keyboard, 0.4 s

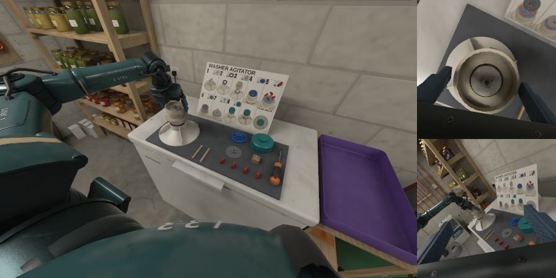R 373 133 140, -52 7 85, 81 36 47, 110. L -152 341 562, 10 93 35, 96 0 -28, 103. Camera 1356, 0 70 72, 100 0 0

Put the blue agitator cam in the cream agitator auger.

L> d28 r27 s4 q3
